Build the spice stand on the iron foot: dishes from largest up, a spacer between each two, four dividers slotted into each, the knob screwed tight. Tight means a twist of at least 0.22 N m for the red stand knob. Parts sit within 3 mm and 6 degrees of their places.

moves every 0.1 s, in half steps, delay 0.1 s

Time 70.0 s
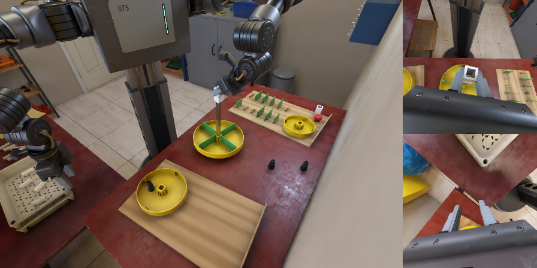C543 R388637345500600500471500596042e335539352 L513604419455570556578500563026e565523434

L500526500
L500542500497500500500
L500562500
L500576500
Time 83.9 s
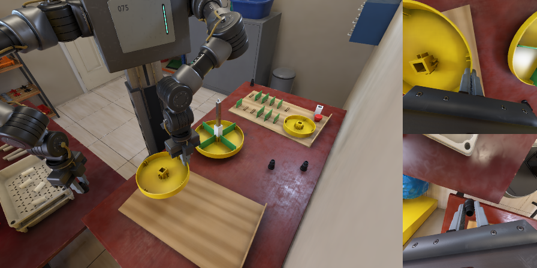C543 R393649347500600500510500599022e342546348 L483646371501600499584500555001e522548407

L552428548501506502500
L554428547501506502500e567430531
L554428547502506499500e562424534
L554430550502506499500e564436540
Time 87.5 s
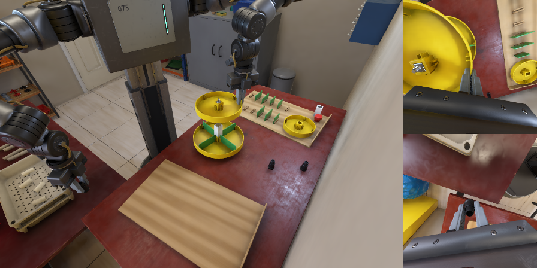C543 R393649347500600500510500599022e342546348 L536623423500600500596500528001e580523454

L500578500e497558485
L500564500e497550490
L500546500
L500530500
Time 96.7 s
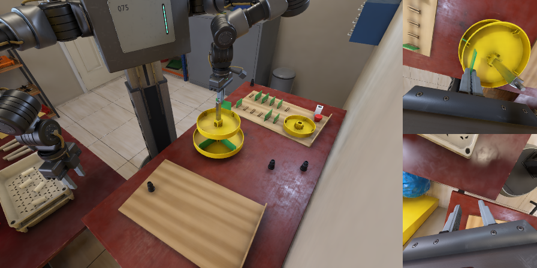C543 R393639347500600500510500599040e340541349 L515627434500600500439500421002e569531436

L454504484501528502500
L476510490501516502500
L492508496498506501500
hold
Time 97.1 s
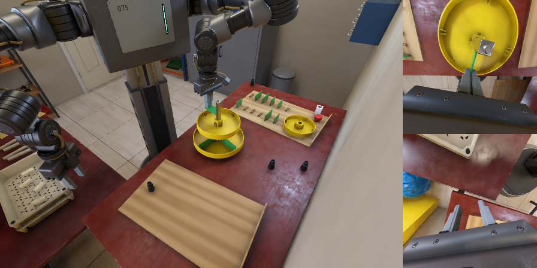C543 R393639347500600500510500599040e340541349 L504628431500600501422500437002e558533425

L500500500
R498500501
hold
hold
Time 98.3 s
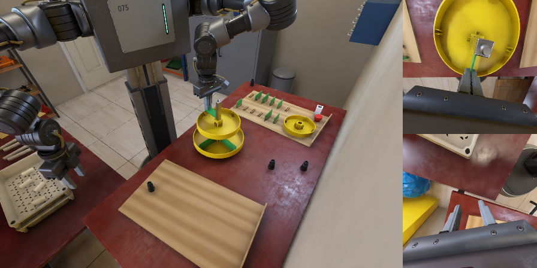C543 R393639347500600500510500599040e339541350 L503631430500600500421501438002e558536424

L500512500
L500512500
L498512501
L500510500
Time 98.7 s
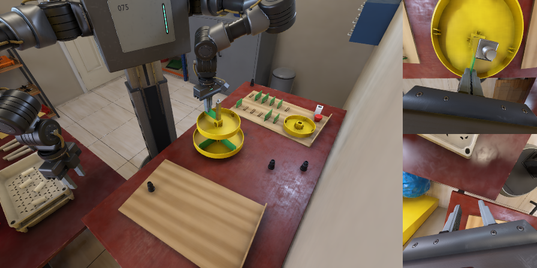C543 R393639347500600500510500599040e340541349 L503633430500600500422501438002e557538424

L500510500
L500512500
L500510500
L500508500500500500514
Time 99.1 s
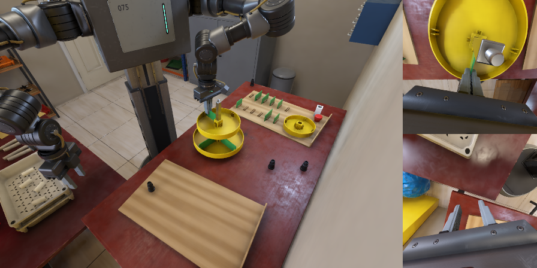C543 R393639347500600500510500599040e340541349 L503636431500600501422501438002e557540424

hold
hold
hold
hold
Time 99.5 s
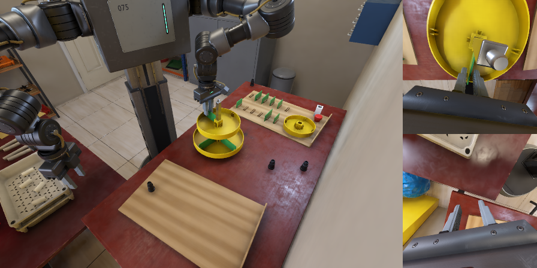C543 R393639347500600500510500599040e340541349 L503637430500600500422501438016e557542424

hold
L500488500
L501474502
L507462503500498500500
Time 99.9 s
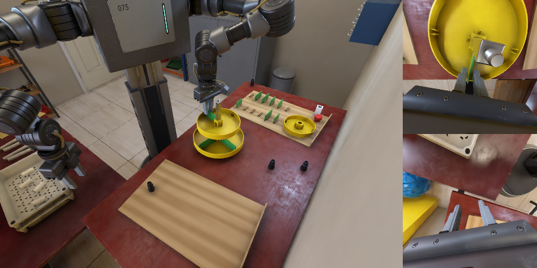C543 R393639347500600500510500599040e340541349 L503635430500600500421500438016e557541424

L519458506500492500506
L544464513500480500500
L568478522500468500500
L585494532501458502500e581486592
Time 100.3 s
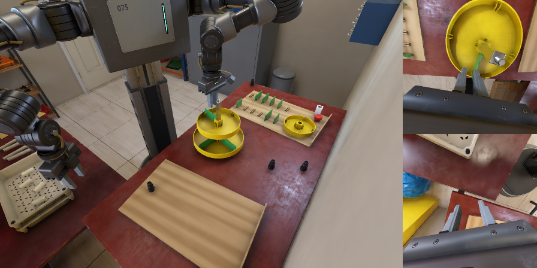C543 R392639347500600500510500599040e340541349 L510627432500600500429500430021e563532429

L593506539501450502500e583498608
L590518549500446500500e578514614
L583526556499446498500e567526617
L574530565499448498500e557526619
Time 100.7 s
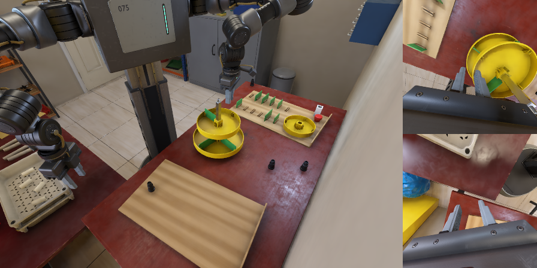C543 R393639347500600500510500599040e339541350 L529629442500600500459500409022e580532452

L568532574500450500500
L562528576500452500500
L560526583500454500500
L557524585500456500500
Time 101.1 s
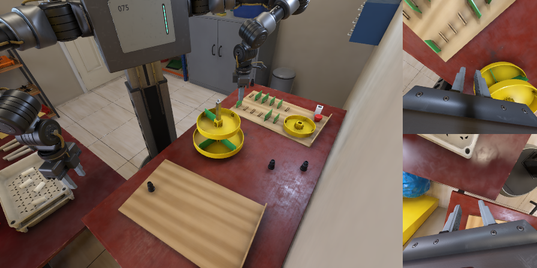C543 R393639347500600500510500599040e339541350 L544635458499600500496500400022e591538480

L555524583499456498500
L557526582502454499500
L559526581502454499500
L558528579500456500500
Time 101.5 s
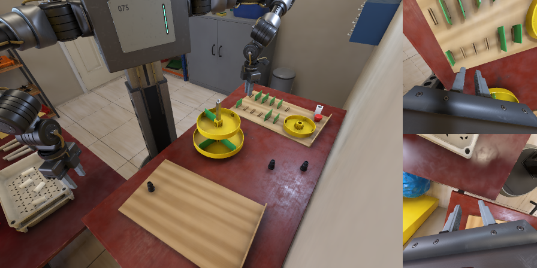C543 R393639347500600500510500599040e339541350 L556641476499600500530500405022e591543514

L559530581499456498500
L559530578499458498500
L555530576500458500500
L546530563500464500500
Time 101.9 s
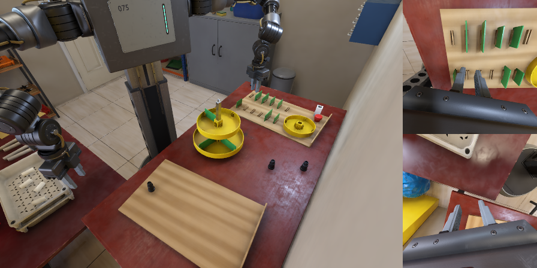C543 R393639347500600500510500599040e339541350 L569648494499600500560500420022e582544541

L535528549502472499500
L525522531502482499500
L512516516500492500500e501494502
L505510506499496498500
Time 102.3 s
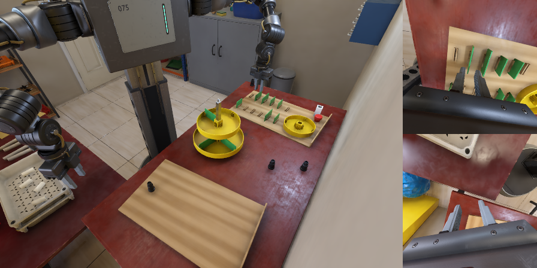C543 R393639347500600500510500599040e339541350 L575653503500600500574500432022e577544550

hold
hold
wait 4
L497500500
hold
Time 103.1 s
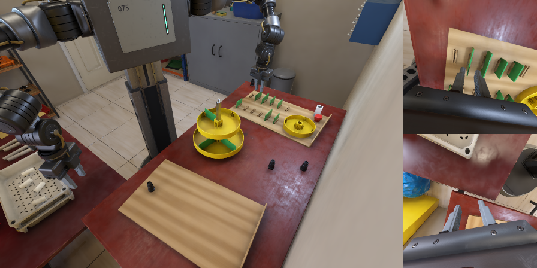C543 R393639347500600500510500599040e339541350 L576654504500600500574500433022e577543550

hold
hold
L497510500
L496522501501500502500
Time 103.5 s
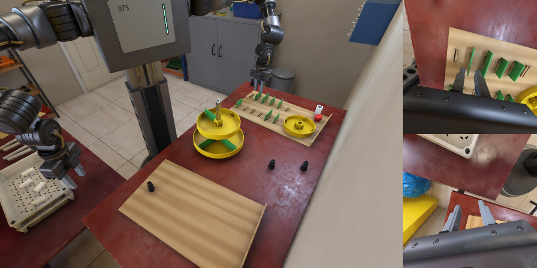C543 R393639347500600500510500599040e339541350 L575654504500600500574499433022e577543550

L497534500
L499540498
L500534500
L501524502
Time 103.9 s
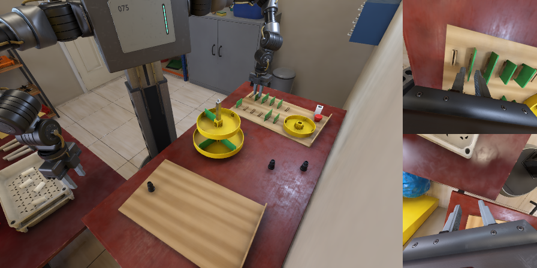C543 R393639347500600500510500599040e339541350 L575662503499600500574501433022e580545544

hold
L498502501
hold
L500500500500500500478
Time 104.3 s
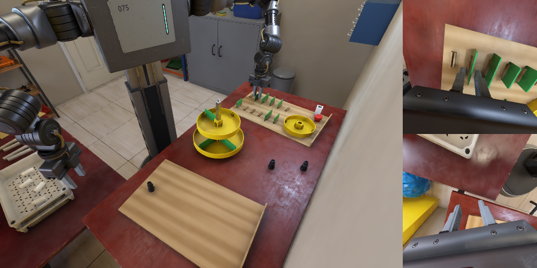C543 R393639347500600500510500599040e339541350 L575664504500600500574500433022e581546542

hold
hold
hold
hold
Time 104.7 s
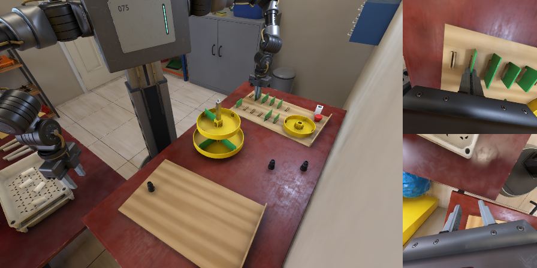C543 R393639347500600500510500599040e339541350 L575664504500600500574500433002e581546542

hold
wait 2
L498486501
L499472498
L493458490
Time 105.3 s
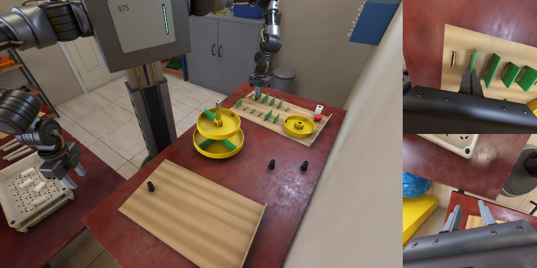C543 R393639347500600500510500599040e339541350 L575663504500600500574500433002e581545543

L486448478
L474448454500498500500
L461452432
L454454420500498500500
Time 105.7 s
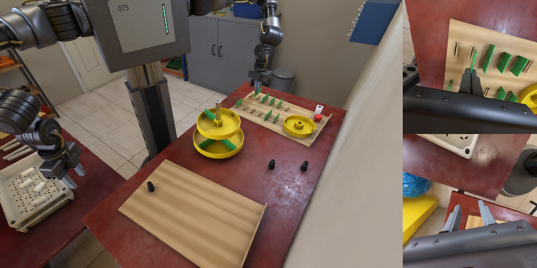C543 R393639347500600500510500599040e340541349 L572653498500600500575500434002e580544545

L450456418500496500500
L447458420
L444456422501496502500
L444458422
